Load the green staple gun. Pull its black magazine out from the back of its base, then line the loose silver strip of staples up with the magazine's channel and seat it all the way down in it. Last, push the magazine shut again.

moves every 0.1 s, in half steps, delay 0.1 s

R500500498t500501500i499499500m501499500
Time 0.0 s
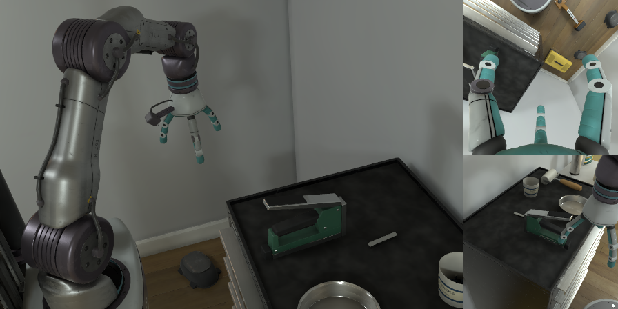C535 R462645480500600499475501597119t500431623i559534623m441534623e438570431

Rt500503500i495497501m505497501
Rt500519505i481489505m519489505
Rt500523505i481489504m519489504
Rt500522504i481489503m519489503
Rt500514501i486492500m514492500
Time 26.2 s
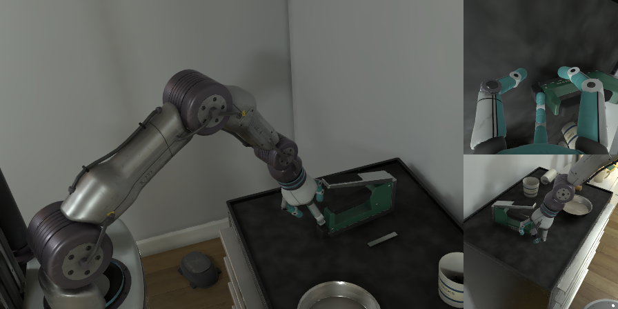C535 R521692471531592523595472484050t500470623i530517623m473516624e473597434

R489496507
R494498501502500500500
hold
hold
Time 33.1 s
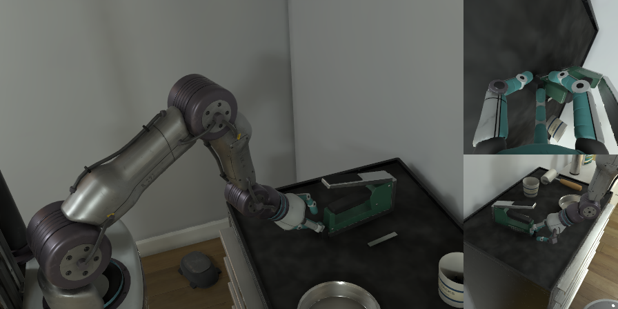C535 R520695464557572540580440494027t500480623i518510623m483510621e475599433

R482502494490500517500m499501502
R486492493491500514500
R488486491493500512500
R492482494494500510500
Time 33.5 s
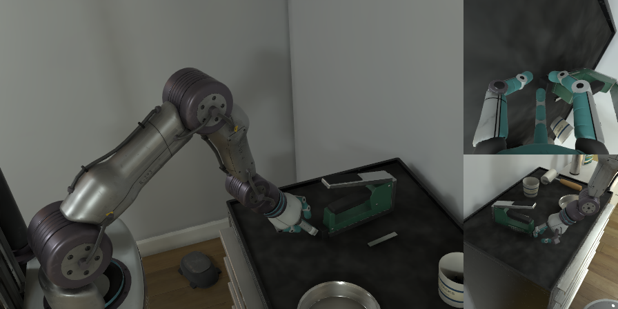C535 R516695463548581534586450498028t500480623i518510623m482510623e473596432

R499480496496500507500
R501486498
hold
hold
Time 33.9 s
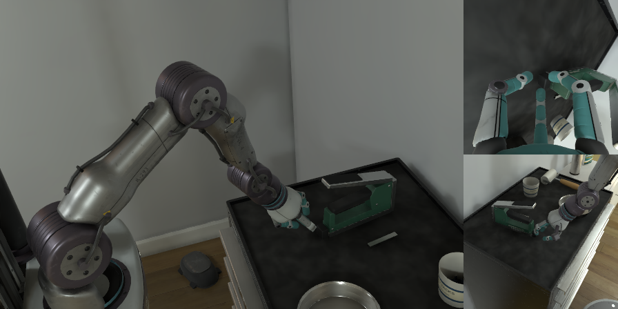C535 R516692463545584532588453499028t500480623i518510623m482510624e471592431

R503500497504504499500
R508498500508508498500
R513498503514514497500
R517496504518518496500
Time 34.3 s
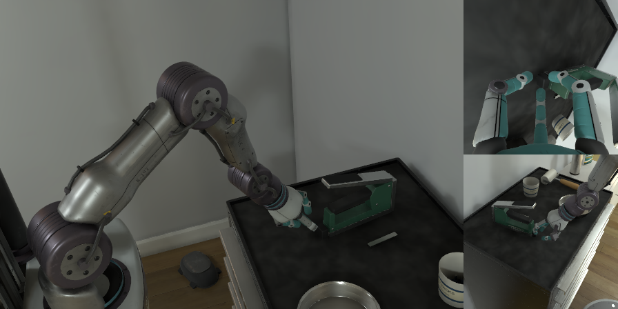C535 R517692463547582533588453494028t500480623i518510623m482510624e472592431

R519496504519518495500
R519496504521518495500
R517498504519516495500
R515500503516512496500
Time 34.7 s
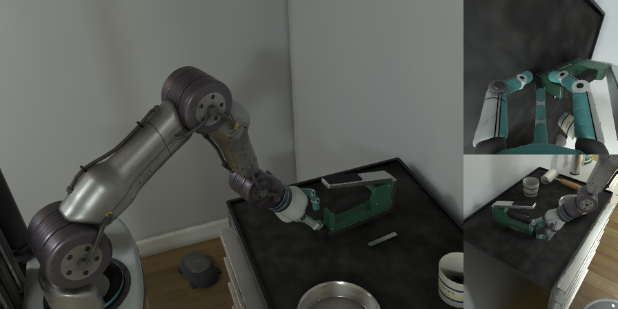C535 R521692465554576537584452475028t500480623i518510623m482510624e473595431

R510504500510508498500
R506508499506504499500
R500514498497494495500
R494520499488482491500
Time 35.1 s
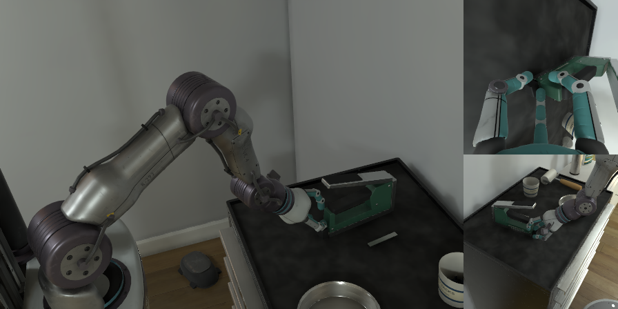C535 R524693466557572539582452468027t500480623i518510623m482510623e474597432

R492522500483476488500
R487524499481476488500
R502500500500500500500
Rm497502502
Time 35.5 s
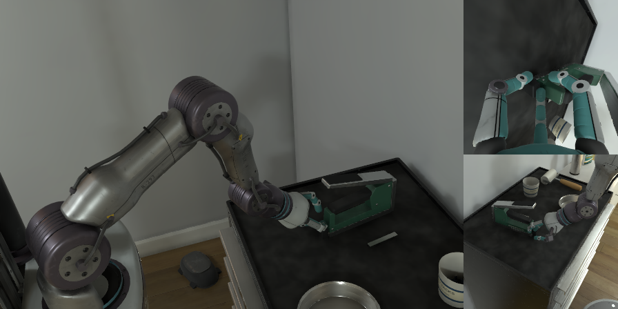C535 R523694465558571540580442486026t500480623i518510623m484509622e475600433

hold
hold
R498502499m496502501
Rm497502501
R495500497
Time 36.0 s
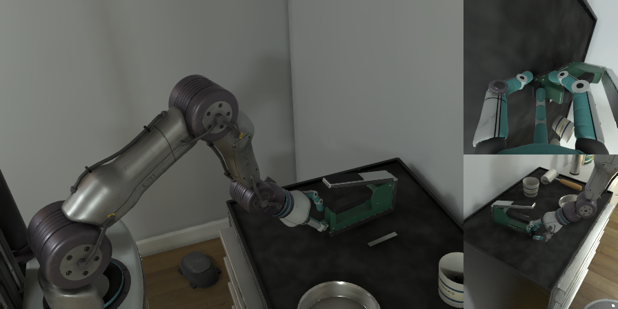C535 R524694466558571540581445480027t500480623i518510623m483510623e475599433

R490488494495496503500m497502502
R486476491487490505500m497502502
R485472489481484505500m499500500
R486476485478480503500m501499499
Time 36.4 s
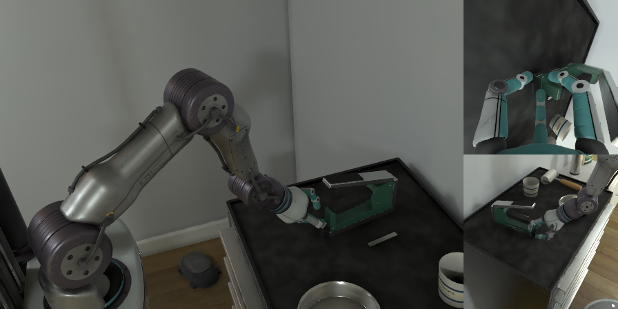C535 R521690465554576537583445490029t500480623i518510623m480512624e473594431

R490484484476478502500m502499499
R492490483475476500500
R494492483475474500500
R494492483475474500500
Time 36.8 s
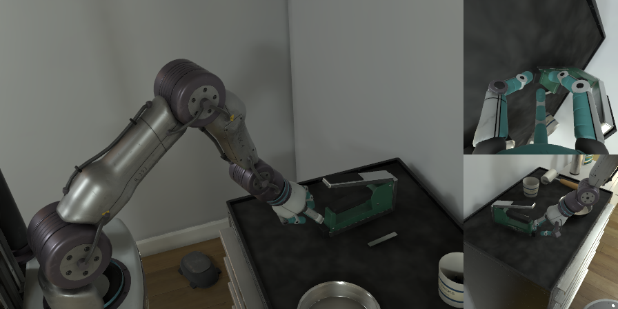C535 R519688462548581533583446512028t500480623i518510623m481511623e471590430

R494494483478474501500
R494494483480474501500
R496494484482476502500
R497494486484480502500
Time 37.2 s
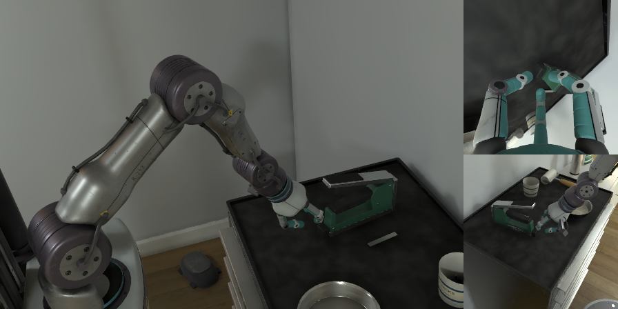C535 R518687459542587528579450537028t500480623i518510623m482511623e470588428

R497494488488486503500
R498496490492490502500
hold
hold
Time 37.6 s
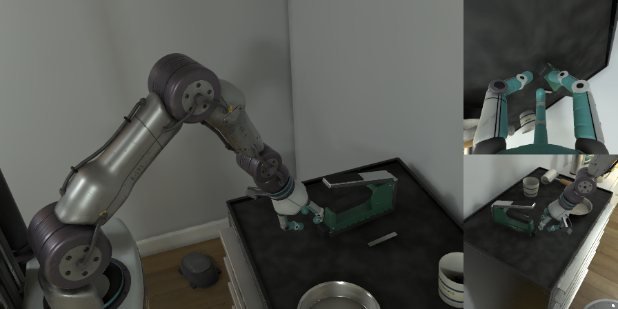C535 R517686458538589524575455548028t500480623i518510623m482511623e470587427

hold
Rt500486500i492496500m509495500
hold
hold
hold
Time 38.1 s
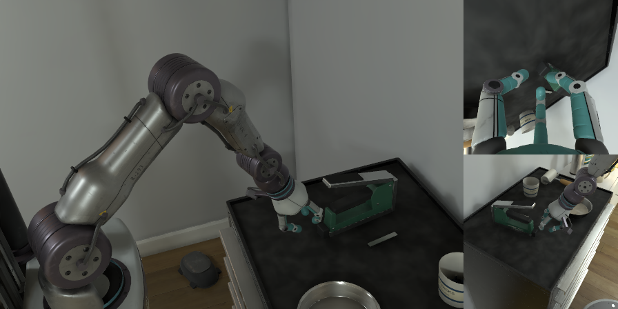C535 R517686458538589524575455548026t500468623i512507623m488507624e470587427

hold
hold
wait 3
R511506502498500500500
R525516509497500503500
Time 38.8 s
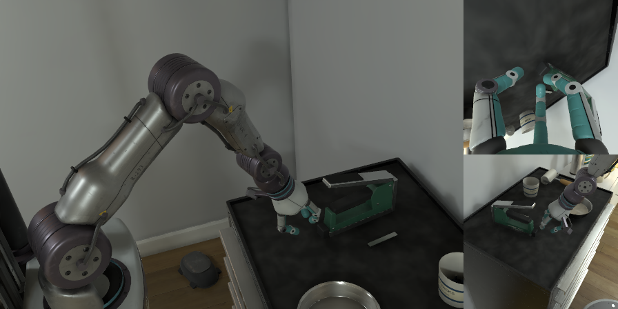C535 R517686458538589524575455548024t500466623i510506623m490506623e470587427

R531524511497500505500
R531526509
R522524505
R511520502500500500500
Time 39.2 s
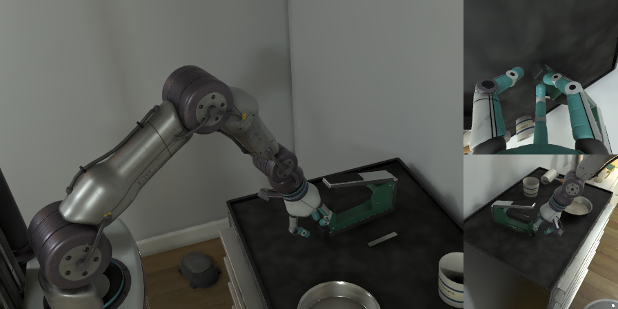C535 R524693461535591522576458549024t500466623i510506623m490506623e474595429

R503520497
R499520496
R497516497
Rm499501501
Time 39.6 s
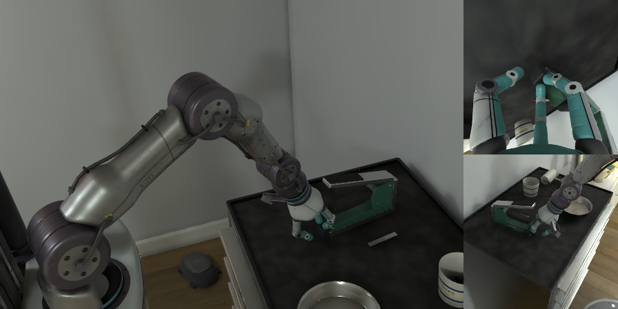C535 R525695461536590523576457549024t500466623i510506623m491505623e475597430

Ri500500501m498501501
Ri500500502m498501502
hold
R499520496i499499502m497502503
R499526496
R502502500500500500500
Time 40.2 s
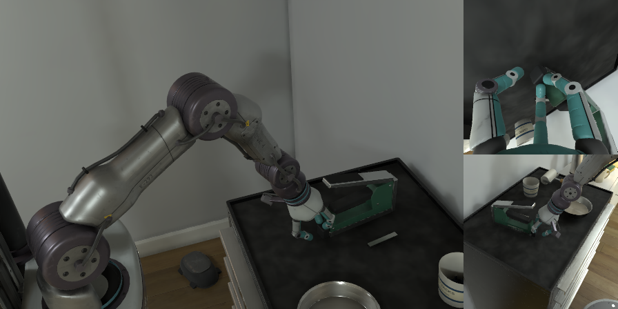C535 R525694461537590523576457549024t500466623i510506623m490506623e475597430

Ri501500500m499500500
Ri502501499m501499498
Ri503502499m502499498
Ri503502499m502499498
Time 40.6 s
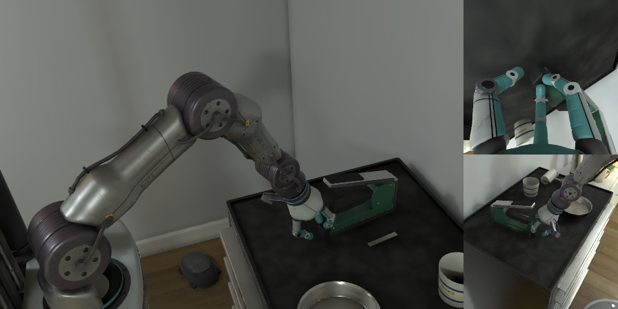C535 R525694461537590523576456549025t500466623i509505623m489506623e475597430

R499498494500502502500i503502500m503498498
R492490494504508501500i501501501m503498499
R488478493510516500500i499499501m501499501
R479474489516522498500m499501502
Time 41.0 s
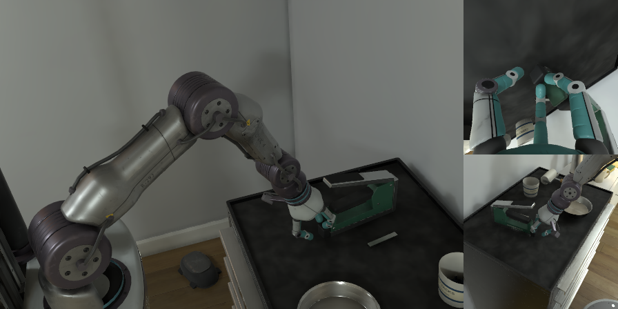C535 R525694461537590523577456546025t500466623i512507622m492505621e475596430

R474474486518524498500i498499500
R481484488512516499500
R492494494
hold
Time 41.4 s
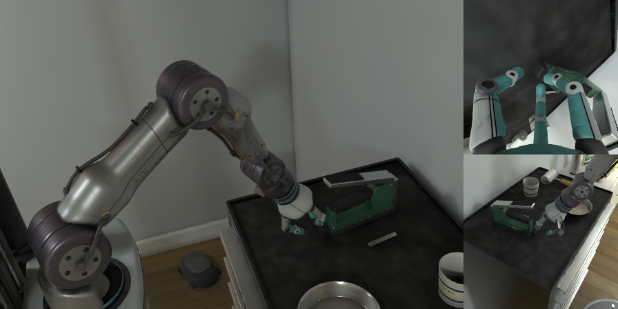C535 R520689459542587527582451529024t500466623i510506623m491505623e472590428

hold
hold
Rt500506500i493496498m491505500
Ri485491490m492504499
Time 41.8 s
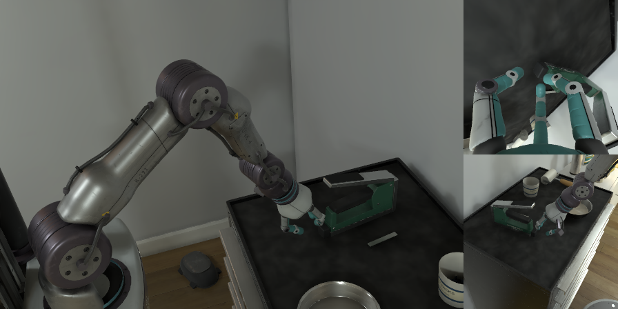C535 R520689459542587527582451529024t500466623i510506623m491505623e472590428

Ri485491489m492505499
Ri487493490m490506500
Ri492495491m491505501
Ri494497492
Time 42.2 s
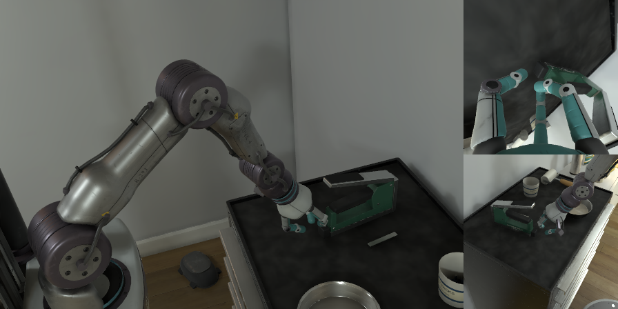C535 R520689459542587527582451529023t500471623i496497613m482510622e472590428

Ri496498493
Ri497498493
Ri498499493
hold
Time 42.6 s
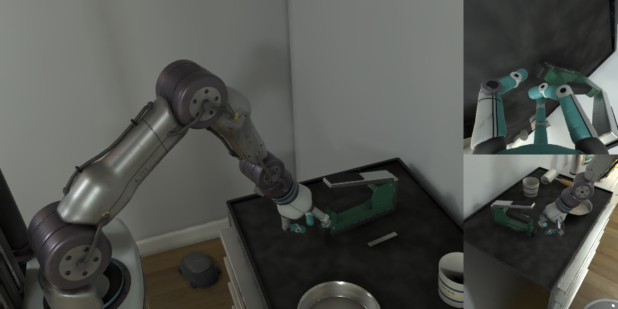C535 R520689459542587527582451529032t500472623i490494605m476514623e472590428

hold
R500498498504506499500
R500498498510512500500
R499500496514518499500t500501500
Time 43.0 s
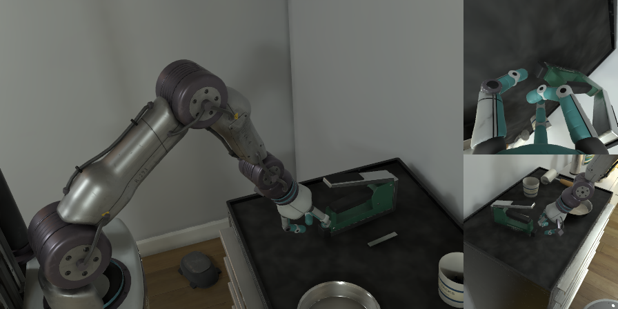C535 R520689459543586528583450524033t500472623i488493599m476514623e472590428

R499500496518522498500t500502499
R497500497522524497500t500503499
R497498497522524497500t500503498
R499498496522524499500t500503498
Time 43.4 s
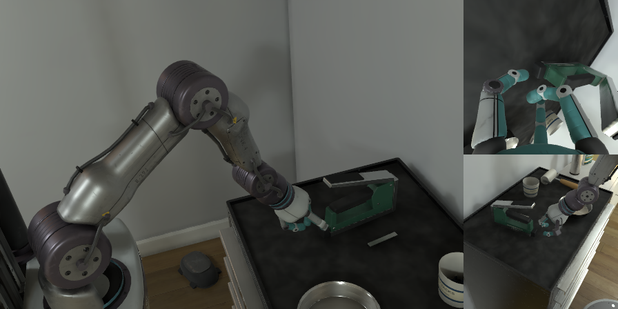C535 R520689460549581532585447505032t500474622i488493599m476514623e472591428

R499500496524524498500t500503498
R497500497524522498500t500503498
R497500497524522498500t500502498
R499500496524522498500
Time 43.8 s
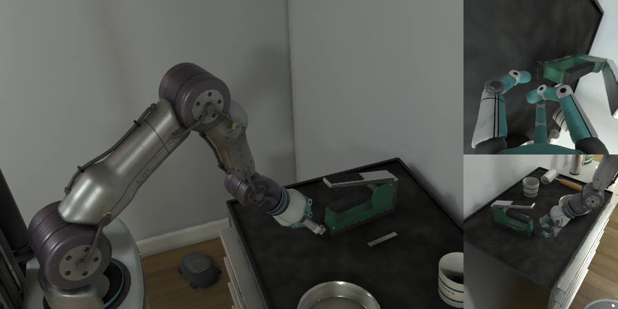C535 R520689460556575536583448481029t500477620i488493599m476514623e473592429

R499500496527522500500t500501499
R499498496527520500500
R499500496525518500500
R499500496523516501500
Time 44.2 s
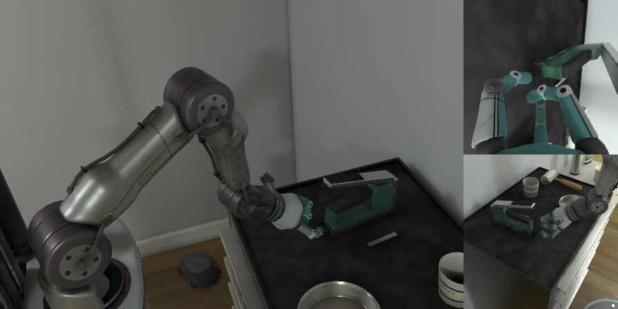C535 R520689460563567541577454456028t500479618i488493599m476514623e474595430

R499500496519514502500
R499498496515510501500
R499498496510506500500
hold
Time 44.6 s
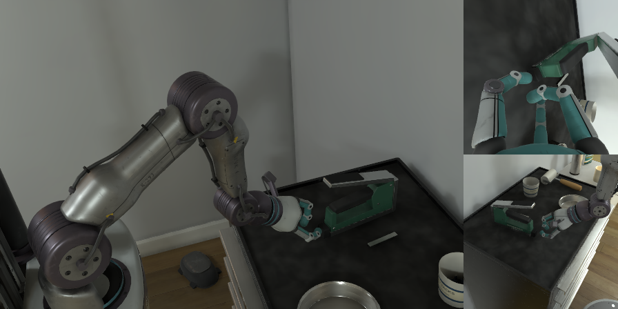C535 R520689460566562543573461445028t500479618i488493599m476514623e475597430

hold
Rt500497500
hold
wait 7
R499498496490492494500t500476505i530517522
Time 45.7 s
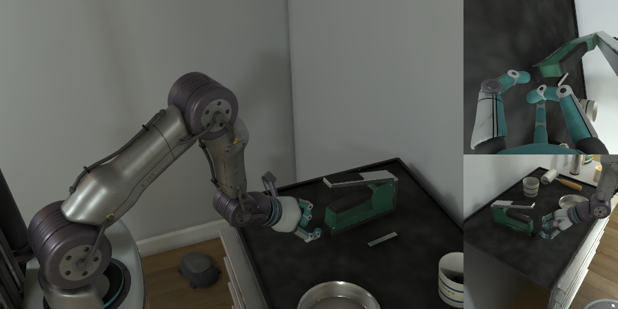C535 R520689460566562543573461444030t500476618i488493599m476514623e475597431

R499498496479480489500i537521524
R497498497467470481500t500480503
R497498497457460475500t500490501
R497496497450454473500t500495500
